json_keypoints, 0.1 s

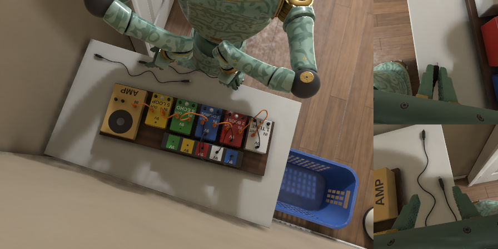R 385 -227 918, 0 -63 -77, -100 0 0, 58. L 378 138 850, 18 40 -90, 93 -38 1, 10. Base. Camera 782 38 1944, -17 -5 -98, -28 96 0
{"right": {"points": [385.3, -151.4, 1011.0, 424.5, -227.6, 918.4, 346.3, -227.4, 918.1]}, "left": {"points": [357.4, 89.5, 958.0, 392.4, 132.0, 850.3, 364.4, 143.4, 849.9]}, "base": [0.0, 0.0, 0.000]}

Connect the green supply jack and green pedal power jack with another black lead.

{"right": {"points": [379.0, -144.5, 977.3, 418.5, -232.5, 895.9, 340.3, -232.4, 895.4]}, "left": {"points": [366.7, 128.2, 969.2, 389.3, 156.5, 854.3, 370.5, 163.9, 854.2]}, "base": [0.1, 0.1, 0.000]}
